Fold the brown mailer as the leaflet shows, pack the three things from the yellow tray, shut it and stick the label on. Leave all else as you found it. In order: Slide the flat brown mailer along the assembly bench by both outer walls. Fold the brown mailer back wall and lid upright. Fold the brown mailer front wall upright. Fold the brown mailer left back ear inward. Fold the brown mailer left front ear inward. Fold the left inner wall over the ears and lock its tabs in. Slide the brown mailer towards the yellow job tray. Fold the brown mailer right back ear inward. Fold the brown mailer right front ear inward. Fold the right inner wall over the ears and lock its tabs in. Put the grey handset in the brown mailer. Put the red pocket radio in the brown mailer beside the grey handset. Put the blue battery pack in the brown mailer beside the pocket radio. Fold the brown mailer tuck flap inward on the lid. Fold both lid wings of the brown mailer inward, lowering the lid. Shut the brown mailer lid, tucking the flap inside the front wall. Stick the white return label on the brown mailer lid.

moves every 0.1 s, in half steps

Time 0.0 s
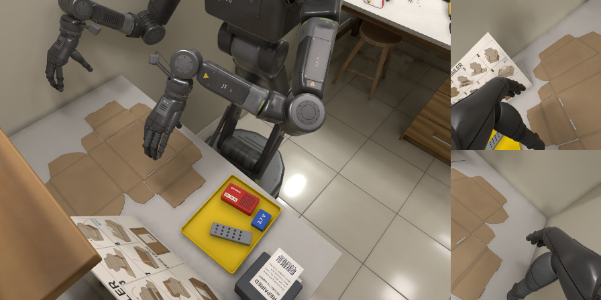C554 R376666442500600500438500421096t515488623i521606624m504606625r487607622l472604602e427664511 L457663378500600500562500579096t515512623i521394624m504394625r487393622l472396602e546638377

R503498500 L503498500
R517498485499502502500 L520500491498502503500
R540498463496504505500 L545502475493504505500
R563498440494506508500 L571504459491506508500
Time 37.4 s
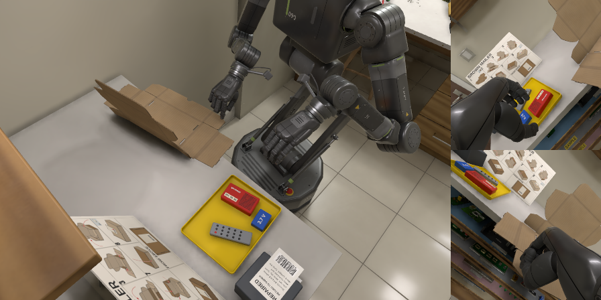C554 R497700434482595475445469423000t524548582i517553626m506543579r490540571l477539565e515694538 L535670373478596483584528547047t515484625i521422626m504422626r487422622l473419609e629677392

R489498500t497497498i500495499l501500495 L490500509
R460490500501496496500i500497499m500500497l500500496 L471502532501502503500
R425482500503494492500i500498500 L449504558502506507500
R403476498504492489500i500498499 L432506575501508509500
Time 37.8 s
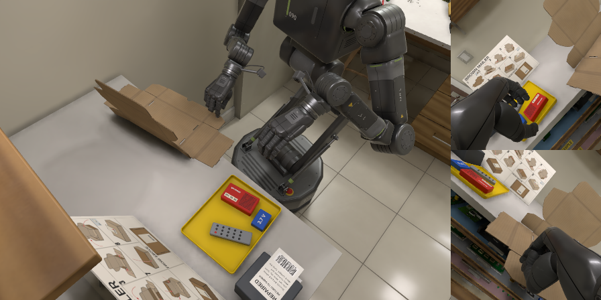C554 R490699434484596475446471421000t521545580i517550625m506544574r490540567l478539560e509692538 L530671379475596484584529546047t515484625i521422626m504422626r487422622l473419609e624680393

R394476497505490487500i500498499 L424506583503508510500
R390472498505490487500i500498500 L424506585503506510500
R390472498504490489500 L426508585503506510500
R392472498502490488500 L427508588503508510500
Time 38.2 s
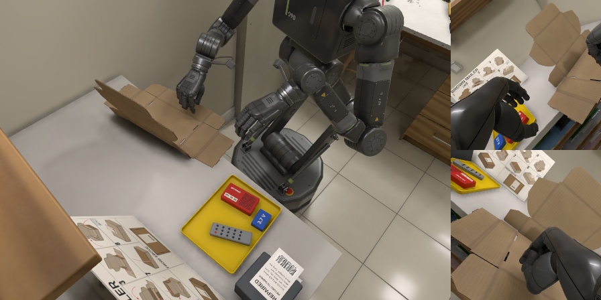C554 R468694433495597478449479417000t521545580i517548624m506543574r490540567l478539560e492683536 L514673397468594487584534543047t515484625i521422626m504422626r487422622l473419609e607687399

R392472498502490488500i500499500 L427508588503508510500
R394472497505490487500 L426508585503508510500
R394472497504490489500i500500501 L427508586503508510500
R396478498504490489500 L431514588502508511500e454512545
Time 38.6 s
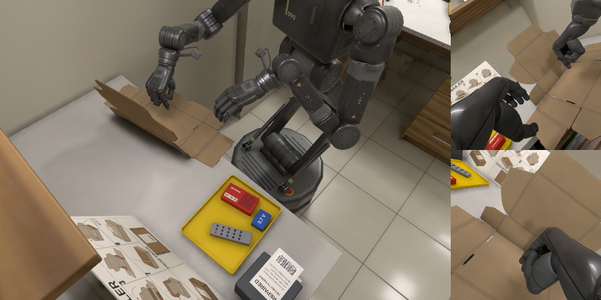C554 R449689433504598481453485413000t521545580i517548624m506543574r490540567l478539560e480672532 L500674413462592490584538539047t515484625i521422626m504422626r487422622l473419609e593692410

R405492497502490490500 L435520589500508513500e465504525
R435526497503494493500 L443532590494506515500e476498508
R467556498501498496500 L453544591490506515500e486502516
R489572500 L462554590488504515500e497512537
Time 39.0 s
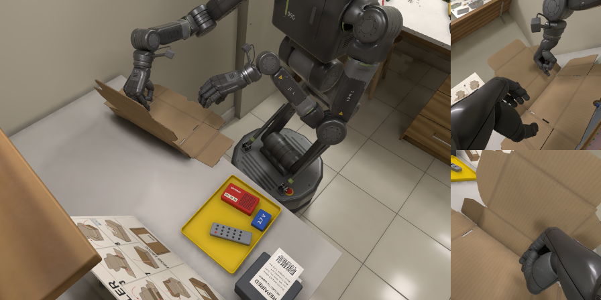C554 R431693433512598483458490410000t521544580i517547624m506543574r490540566l478539560e475666526 L485681434453587489581548533047t515484625i521422626m504422626r487422622l473419609e587692415

R499568502 L466560592486504516500e503516556
R504552501 L467562590486504516500e504516559
R503536499 L471564577488504515500e503512550
R501528496 L480568548492502510500
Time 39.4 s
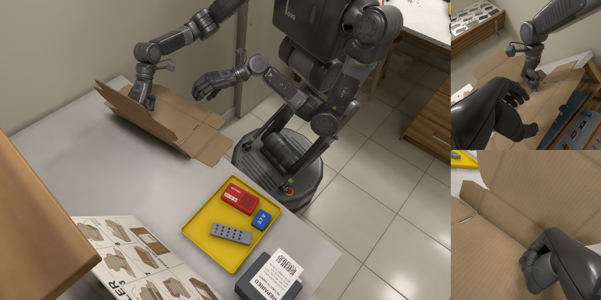C554 R431704433512598483457490410000t521544580i517547624m506543574r490540566l478539560e478670526 L478694452444581482576559526047t515484625i521422626m504422626r487422622l473419609e587695426

R501522496 L487568517496502505500
R504524500i500502501 L488556491
L484538475
Ri499503501 L478516466
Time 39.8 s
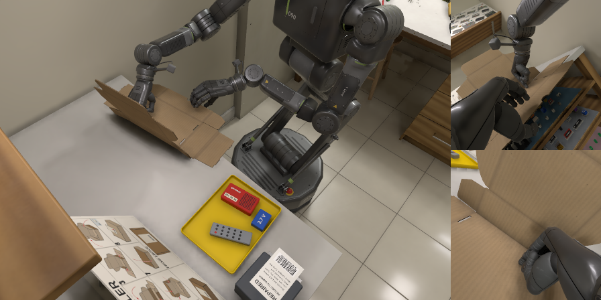C554 R430705432510598482457488410000t521544580i518544623m506543574r490540566l478539560e479670525 L475706453442579481575561524047t515484625i521422626m504422626r487422622l473419609e589696428

Ri499505502 L476496466501500498500
Ri499507502 L478466479503500492500e466490483
L479444488505500487500e452486486
Ri499506502 L476432485506500483500e442482489
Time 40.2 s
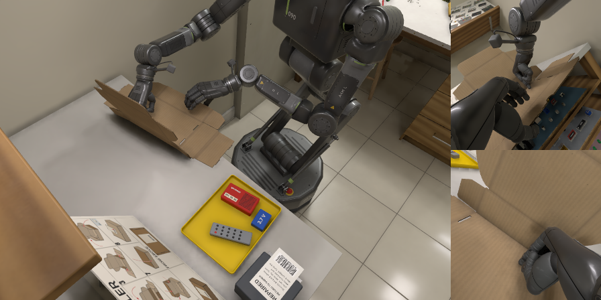C554 R430705432510598482457488410000t521544580i518544623m506543574r490540566l478539560e479670525 L471701449446582482578557525051t515489625i521422626m504422626r487422622l473419609e583694424

Ri498509503 L472436472507500481500t500495500e439478486
Ri498510503 L465444462507500481500t500492500
Ri499507502 L461456451505500481500t500490500
Ri498508502 L457472443504500482500t500488500
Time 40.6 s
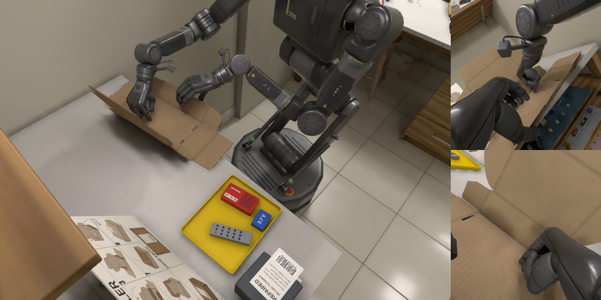C554 R431704432510598481457487410000t521544580i517546624m506543574r490540566l478539560e478670525 L465691442457589486585545527053t515490625i521422626m504422626r487422622l473419609e571689421

R503528503 L456486441505500487500t500488499
Ri498508502 L458502442503500491500t500487499
L462516447502500494500t500486499
L474532461501500496500t500488499
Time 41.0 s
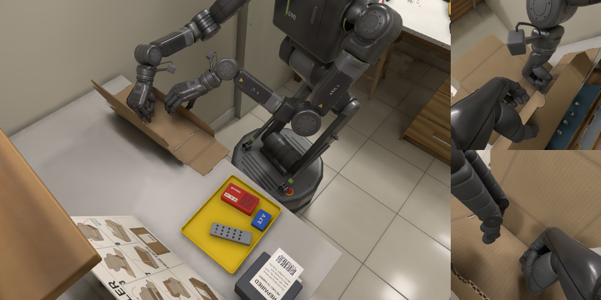C554 R431704432510598481457487410000t521544580i517549625m506543574r490540566l478539560e479670525 L458691432464593488588538528047t515484624i521422626m504422626r487422622l473419609e565685416

L484538475501500496500t499490499
Ri499505501 L492528486t499494499
hold
Ri499504501 Lt498497500
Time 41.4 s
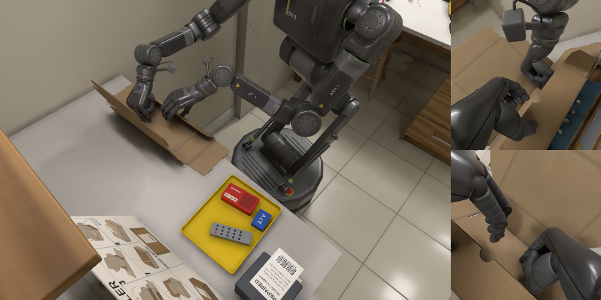C554 R431704432510598481458488410000t521545580i517549625m506543574r490540566l478539560e479670525 L456694429465593489589536529042t516479624i521422626m504422626r487422622l473419609e564684416

Rt500498501 Lt498499500
L495514490498502499500t498500500
L494514483498506499500t498501500
L491514473498512499500
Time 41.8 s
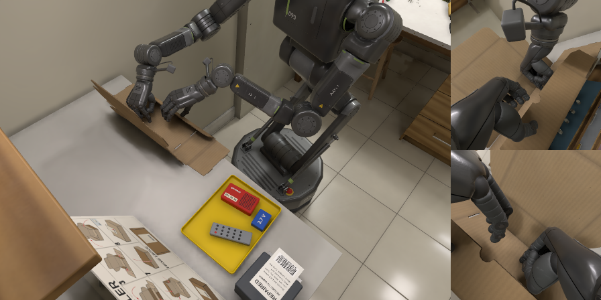C554 R430704432511598482458488410000t521545580i517549625m506543574r490540566l478539560e478670525 L456694429465593490589536527044t517481624i521422626m504422626r487422622l473419609e564684415

Rt500498501i499504501 L490516469498514499500t496500501
L491516467498514499500t493499501
hold
Rt500498501 L497510484t490499500
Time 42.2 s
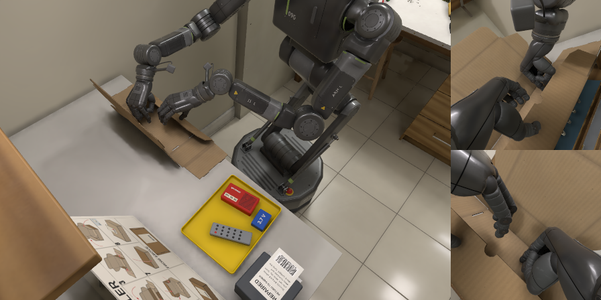C554 R430704432511598482458488410000t521544581i517551625m506543574r490540566l478539560e478670525 L454695426465594493592535519046t520483625i521422626m504422626r487422622l473419609e564682410

Ri500502500 Lt489499499
Ri500501500 L500510489497500501500t488499499
Lt488499499
Ri500500499 Lt488499499
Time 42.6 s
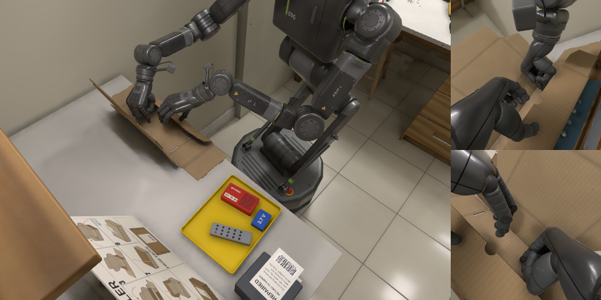C554 R430704432511598481457488410000t521543581i517551625m506543574r490540566l478539560e478670525 L454695426465593493591536519047t517484625i521422626m504422626r487422622l473419609e565682410

Lt489499499
Rt500501500 L502510490
Rt500501500 Lt489499499e505498491
hold
Ri500501500
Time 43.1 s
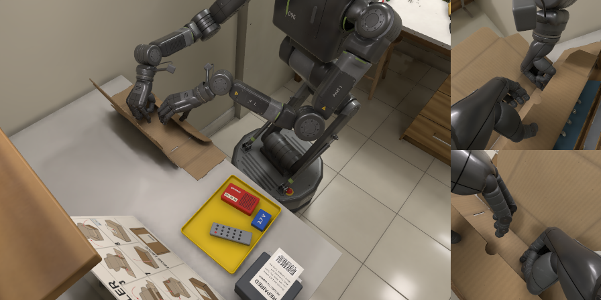C554 R430704432510598481458487410000t521544581i517551625m506543574r490540566l478539560e479670525 L454695426465593493591536519047t514484624i521422626m504422626r487422622l473419609e565682409

Lt491499499
hold
Lt493499499
hold
Lt494499499
hold
Rt500500499 Lt495499500
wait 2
Lt496499500
Ri499501499
hold
Lt496499500
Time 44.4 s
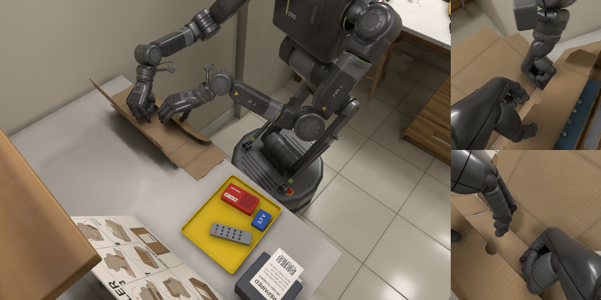C554 R430704432510598481457487410000t521544580i517551625m506543574r490540566l478539560e479670525 L454695425465593493591536519047t514484624i521422626m504422626r487422622l473419609e565682409

hold
Rt500499500 Lt497499500
hold
L501510492499500497500
L504506495502500488500
L511502500505500476500t497499500
L519498505506500468500t497500500
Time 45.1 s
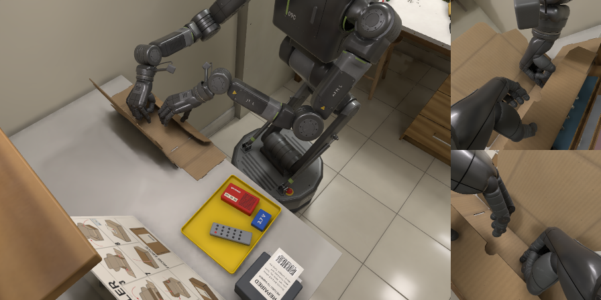C554 R430704431510598481457487410000t521543581i517550625m506543574r490540566l478539560e479670525 L455695425473596495594528520046t512483624i521422626m504422626r487422622l473419609e563680408

Rt500501500 L530496511506500466500t501501500
L544500514506500468500t503501500
L554504516505502474500
Ri499503500 L557506519504502482500
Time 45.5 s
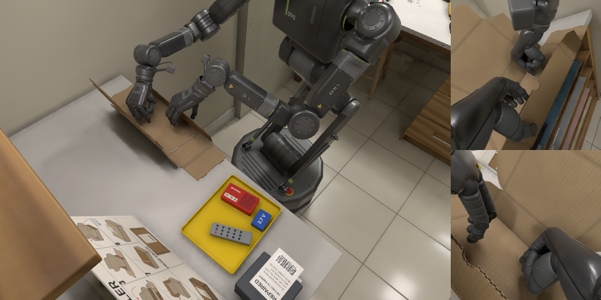C554 R430704431511598482457488410000t521544580i517549625m506543574r490540566l478539560e478670525 L463695427493600498598507520047t513484624i521422626m504422626r487422622l473419609e560678408

L553494513502500490500
Ri499503500 L544466501499500502500e519498473
Ri499503500 L535444487498500510500t501500500e519484449
Ri499503500 L532432471496500516500e522480446
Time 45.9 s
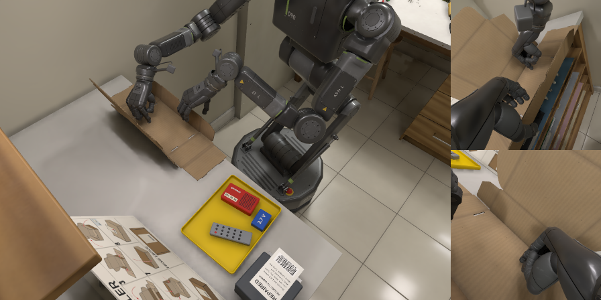C554 R430704431510598481457487410000t521544580i517550625m506543574r490540566l478539560e479670525 L474690428494600499598506520047t514484624i521422626m504422626r487422622l473419609e564678403

Ri499503500 L529436455496500516500e528486453
Ri499504500 L527442433498500516500
L523452415498500516500
L517464402497496514500
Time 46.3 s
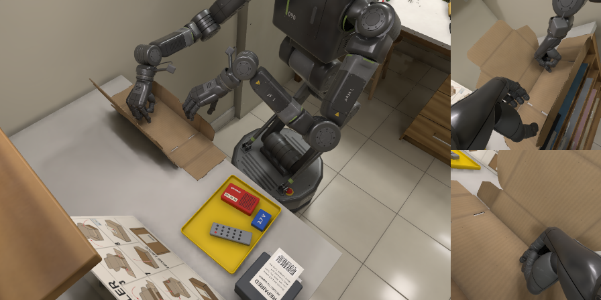C554 R430704432510598481457487410000t521544580i517550625m506543574r490540566l478539560e479670525 L479678416482598497596518520047t515484624i521422626m504422626r487422622l473419609e572675392

L506478398497492508500
L489496398500486500500
L475512406501484496500
Ri499504500 L475518424502484494500
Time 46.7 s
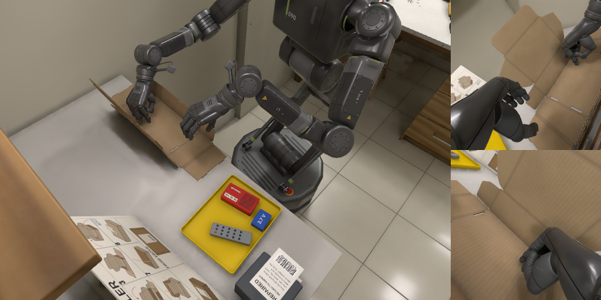C554 R430704431510598481457487410000t521544580i517550625m506543574r490540566l478539560e479670525 L478676395481598495594520528047t515484624i521422626m504422626r487422622l473419609e576672386

L480514446500488496500
Ri499505501 L489508472499494497500
hold
hold
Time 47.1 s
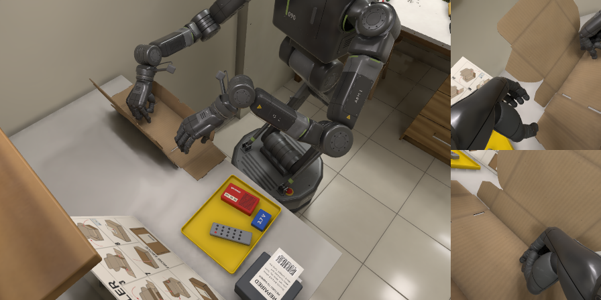C554 R430704431510598481457487410000t521544580i517550625m506543574r490540566l478539560e479670525 L475678387484598494593518533047t515484624i521422626m504422626r487422622l473419609e575671385

L499498502500500500500
hold
Lt501500500i500499500
Ri499505501 Lt521489500i500489500m500493501r500498500
Lt545468490i502464493m500471502r500488501l498495499
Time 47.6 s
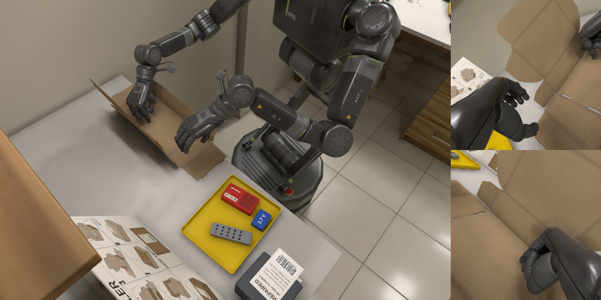C554 R430704431510598481457487410000t521544580i517550625m506543574r490540566l478539560e479670525 L475678387484598494593518533047t516484625i521422626m504422626r487422622l473419609e575671385

Lt552446473i505444478m500448493r498467498l495485496
Ri499506501 Lt531434458i505449473m500442483r496449487l490468486
Lt496439457i503474483m501459481r496449476l490466480
Lt485462473i501491492m501480487r497467479l494479485
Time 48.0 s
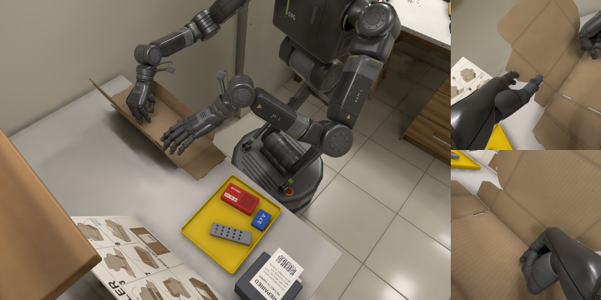C554 R430704432510598481457487410000t521544580i517550625m506543574r490540566l478539560e479670525 L475678387484598494593518533039t571414586i526361602m504359613r484371611l463390598e575671385

Lt490484487i500497497m500491491r499490492l498491492
Lt496500501i496511510m499507504r500504504l499496496
Lt496516511i491543526m499549518r502536519l500509507
Lt487531514i492577526m501592498r505581506l506545515
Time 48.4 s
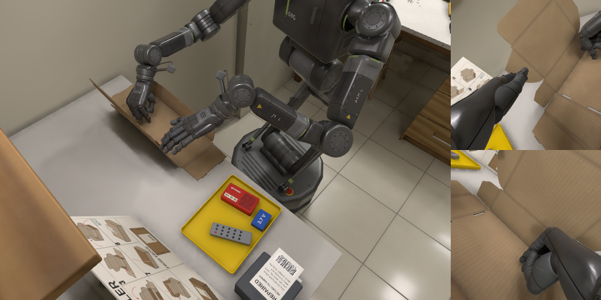C554 R430704432510598481457487410000t521544580i517550625m506543574r490540566l478539560e479670525 L475678387484598494593518533017t557402580i522373613m504366617r483369610l461382590e575671385

Lt476543507i495574514m502589465r506590471l514576494
Ri498506501 Lt470542495i499552499m502554450r505562446l515567467
Lt478530495i501522496l516533457
Lt488515495i501508498r501503481l507505475
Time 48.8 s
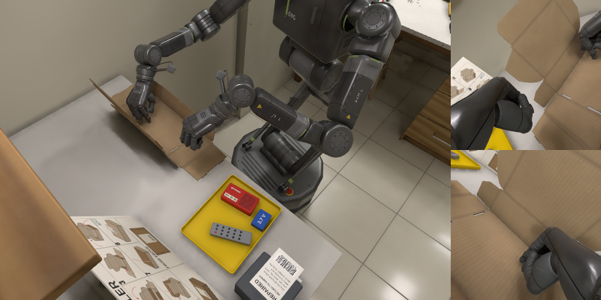C554 R430704432510598481457487410000t521544580i517550625m506543574r490540566l478539560e479670525 L476678387484598494593518533000t528449583i517448625m506456578r490460570l477461570e575671385

Li500504499m500501496l501501490
L493504495504498501500t497503498i500503499l500500497
Ri498506501 L479516482512494507500t497502499i500501500
L465530468520488514500l500500499
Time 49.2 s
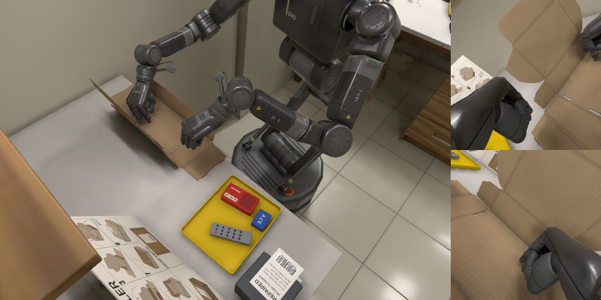C554 R430704432510598481457487410000t521544580i517551625m506543574r490540566l478539560e479670525 L474680386482598497592518535000t522455581i517452624m506457574r490460566l478461560e575671386

L455540460525484518500
L450544456528484521500i500501500
Ri498506501 L446546455530484522500
L449548460528484521500
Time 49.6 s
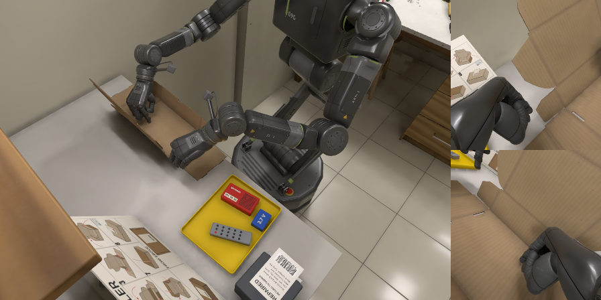C554 R430704432510598481457487410000t521544580i517551625m506543574r490540566l478539560e479670525 L463688378468594514585522549000t521456581i517452624m506457574r490460566l478461560e573674390

L451554482522486517500
L463552508513490511500
Ri498507501 L488532532503494510500
L514510548495494513500
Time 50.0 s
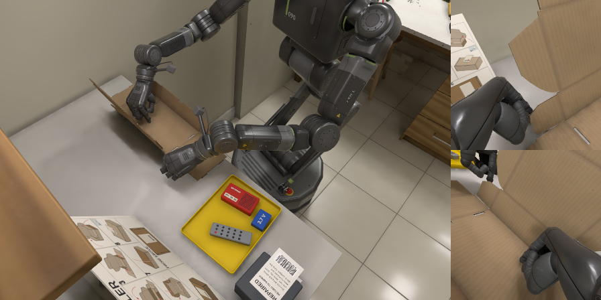C554 R430704432510598481457487410000t521544580i517550625m506543574r490540566l478539560e479670525 L456698378458588521579523557000t521456581i517453624m506457574r490460566l478461560e571678396

L533494559489492517500
L538486565488490521500
L526490569485486522500i500499500e545546564
L503494572483486522500e526534557
